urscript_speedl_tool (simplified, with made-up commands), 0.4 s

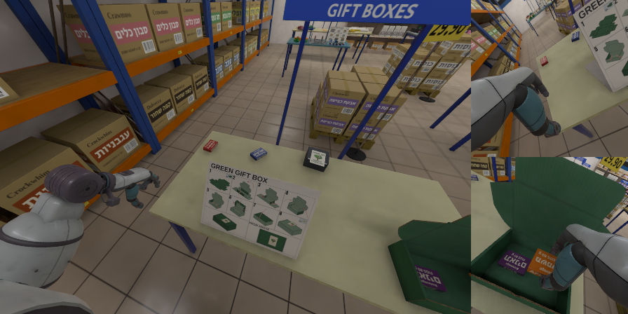R 772 589 52, -20 98 7, 28 -1 96, 36, tips 23 18 153, 21 93 155, 8 56 79. L -347 549 341, 0 100 2, -33 2 -94, 49, tips 21 -10 153, 21 -105 155, 9 -54 93. Base. Head 8 45. Camera 1499, 0 71 71, 100 0 0

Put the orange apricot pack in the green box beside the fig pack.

right: speedl(in_tool([-0.048, 0.027, 0.150, 0.00, 0.00, 0.02]), a=5)
right: rq_move(209)
right: set_thumb([0.000, 0.000, 0.000])
right: set_index([0.000, 0.000, 0.000])
right: set_middle([0.000, 0.000, 0.000])
left: speedl(in_tool([0.000, 0.000, 0.000, 0.00, 0.00, 0.00]), a=5)
left: rq_move(149)
left: set_thumb([0.000, 0.000, 0.000])
left: set_index([0.000, 0.000, 0.000])
left: set_middle([0.000, 0.000, 0.000])
set_base([0.000, 0.000, 0.000])
set_head([0.00, 0.00])
